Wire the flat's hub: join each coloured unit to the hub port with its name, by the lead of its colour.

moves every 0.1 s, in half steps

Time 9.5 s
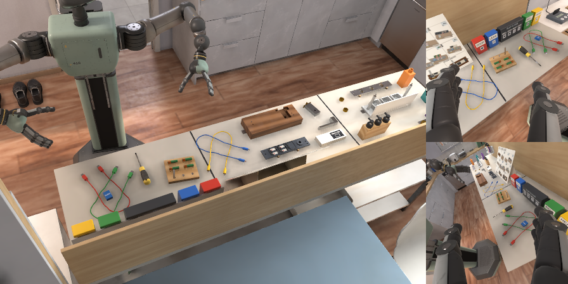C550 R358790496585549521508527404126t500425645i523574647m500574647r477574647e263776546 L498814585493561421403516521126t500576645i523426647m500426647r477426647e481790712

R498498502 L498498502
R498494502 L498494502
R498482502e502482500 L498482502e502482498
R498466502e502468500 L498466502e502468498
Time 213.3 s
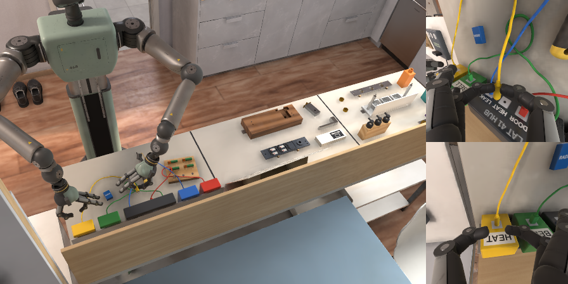C550 R381865443526594478585489552025t500478629i523601630m500521631r477602630e300767495 L436867479456579458577558528006t500514629i523422645m500490632r477422646e492780577

R449422547485500494500 L450468565520476467500e484456470
R447428547479500491500e403470530 L439496564518474464500e461470444
R448434549476498489500 L432520565512472464500e436490427
R453448546476498489500 L427546564508472465500e417512416
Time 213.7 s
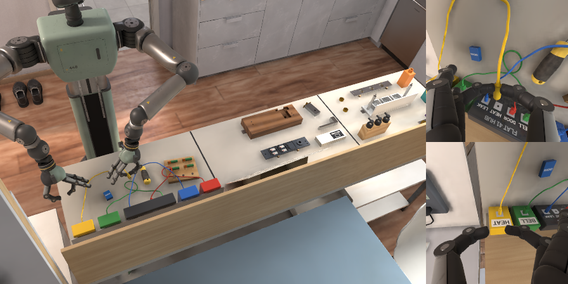C550 R369847454532588464584491554025t500478629i523602629m500520631r477602630e278760502 L424864495489593464580530552006t500514629i523422645m500490632r477422646e486774567

R463462539477500491500 L429562557504474467500e398528412
R473480528483500494500 L443570543501478474500
R484494518489500495500 L460566531501482480500
R495500511 L480546519502490488500
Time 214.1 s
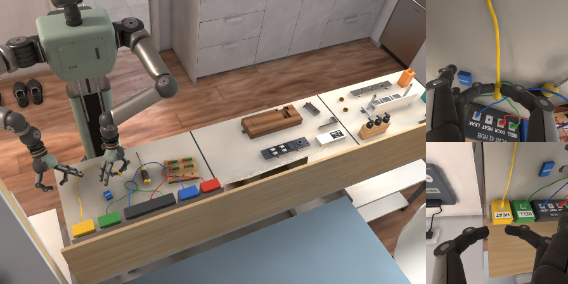C550 R363841460537580453583494555025t500478629i523602629m500520631r477602630e266762509 L412878505514593465575513565006t500514629i523422645m500490632r477422646e465782552

R501502506 L491526509501494494500t500481487i500502500m500530476
L500510504t500484490i500504502m500525482r500503501
Lt500488493i500505502m500521487
Lt500489493i500501501m500519488r500502500
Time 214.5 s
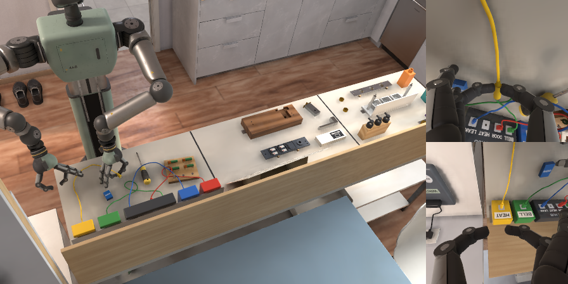C550 R363842460537580453583494555025t500478629i523602629m500520631r477602630e265762509 L411882506518593466573511567006t500514630i523426647m500490632r477424646e461784551

Li500499499
hold
Li500497499r500498499
R503498506
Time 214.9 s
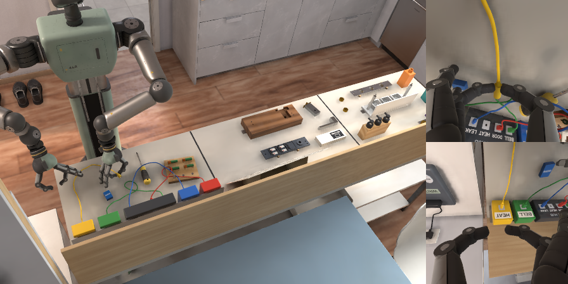C550 R362842460537580453583494555025t500478629i523602629m500520631r477602630e265762509 L411882505517593466573511567006t500514630i523424646m500490632r477425646e461784551

L502498504
hold
R502498504 L502498502
hold
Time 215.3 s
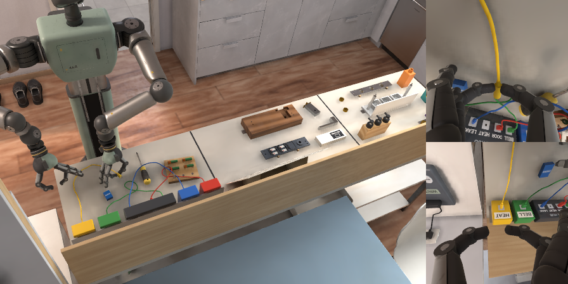C550 R363842461537580453583494555025t500478629i523602629m500520631r477602630e265762509 L411882506517593466573511567006t500514630i523423646m500490632r477424645e462784551

hold
hold
L500500504t500489493m500517489r500499500
L500502504498502498500t500491495m500515491
L499504504t500492495m500514492
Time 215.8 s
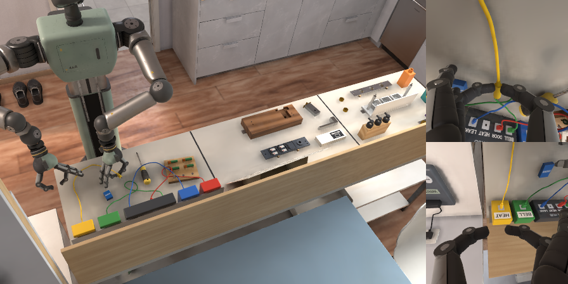C550 R363842461537580453583494555025t500478629i523602629m500520631r477602630e265762509 L411883506518592466574511567006t500514630i523423646m500490632r477422645e461784551

L499506504t500492496m500512493
L500508502t500493496m500511494
L500508502
L500508502m500510494
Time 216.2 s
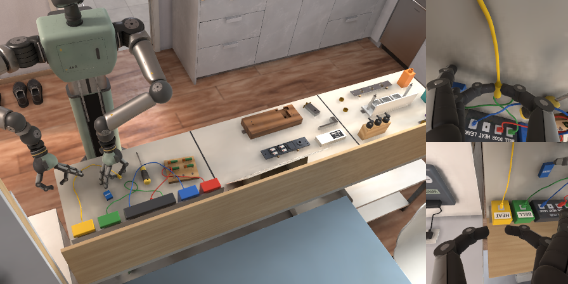C550 R363842461537580453583494555025t500478629i523602629m500520631r477602630e265762509 L411885506518592466574511567007t500514630i523423646m500490632r477422645e461786551

L502508504t500494496
L502510504t500493496
L500498502m500512493
Lt500492495i500501500
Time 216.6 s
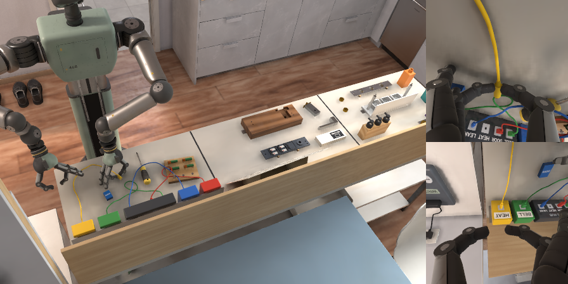C550 R363842461537580453583494555025t500478629i523602629m500520631r477602630e265762509 L411885506517592465574512567007t500514630i523421645m500490632r477422645e462786551

L500498502
hold
hold
hold
Lt500495497m500508496
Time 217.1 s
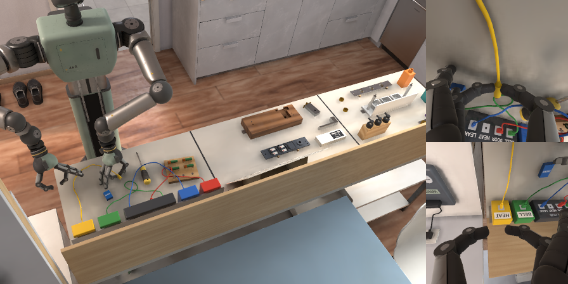C550 R363842461537580453583494555025t500478629i523602629m500520631r477602630e265762509 L411885506518592465574511567007t500514630i523421645m500490632r477422645e461786551

Lt500499499m500502499
Lt500501500m500499500
hold
Lt500501500
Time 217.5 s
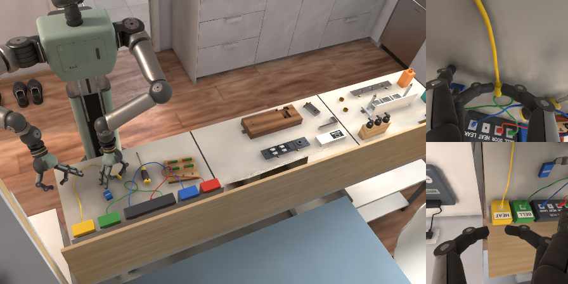C550 R363842461537580453583494555025t500478629i523602629m500520631r477602630e265762509 L411885506518592465574511567010t500516630i523421645m500488633r477422645e461786551

Lt500501500m500500499
Lt500504500m500497499
Lt500507499i500492496m500492499r500490495
Lt500509499i500489494m500490499r500484491
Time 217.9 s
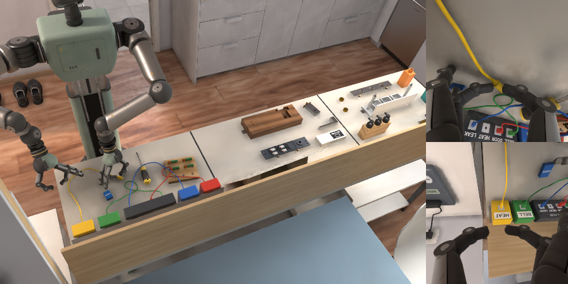C550 R363842461537580453583494555025t500478629i523602629m500520631r477602630e265762509 L411885506518592465574511567015t500519630i523420644m500486632r477420644e461786551

Lt500511500i500480488m500489499r500484490
Lt500511501i500484489m500489500r500487491
Li500489491m500492500r500490492
Lt500504500r500492494
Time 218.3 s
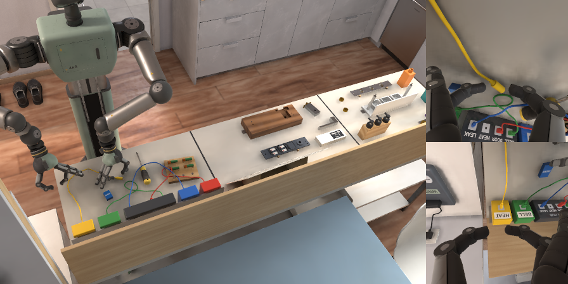C550 R363842461537580453583494555025t500478629i523602629m500520631r477602630e265762509 L411885506518592466574511567039t500530630i523402633m500473631r477403633e461786551

Li500498498
L500496502t500500499i500495496
L500488502
L500480504
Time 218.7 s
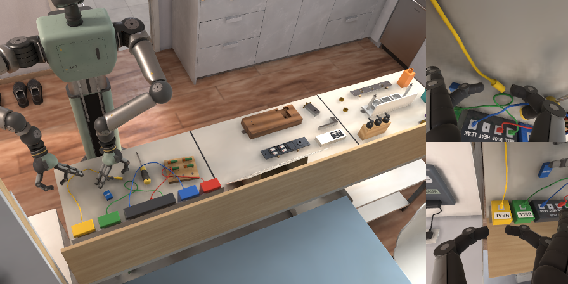C550 R363842461537580453583494555025t500478629i523602629m500520631r477602630e265762509 L411884506518592466574511567042t500531629i523401632m500471631r477397629e461786551

L502470502i500497497e497466492
L500462502e492448487
L500452502i500498498e490436487
L500450504i500496497e493438491
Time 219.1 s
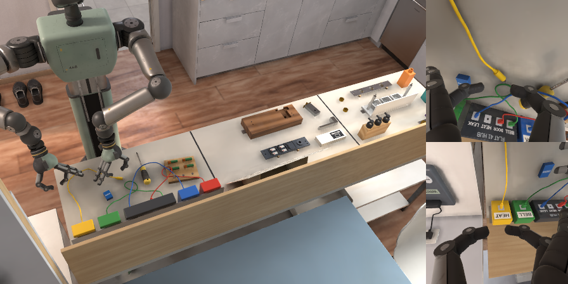C550 R363842461537580453583494555025t500478629i523602629m500520631r477602630e265762509 L411878506518592465574511567042t500531629i523400632m500471631r477398629e460776549

L500458502e495450493
L500472504i500498498e496468497
hold
L502494502
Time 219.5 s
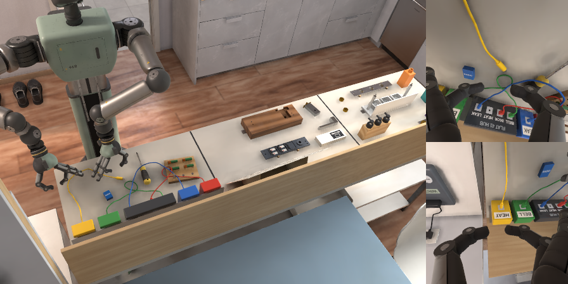C550 R363842461537580453583494555025t500478629i523602629m500520631r477602630e265761509 L411870506518592465574511567042t500531629i523397629m500471631r477398629e459768548

hold
hold
Lt500500501m500499500
Lt500507508m500492507
Lt500521516m500477515
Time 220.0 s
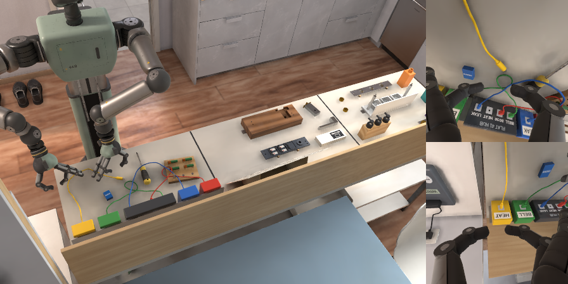C550 R363842461537580453583494555025t500478629i523602629m500520631r477602630e265762509 L411870506518592466574510567043t500531629i523397629m500471631r477398629e459768548

Lt500534516m500467515
Lt500538508m500465507
Lm500477501
hold
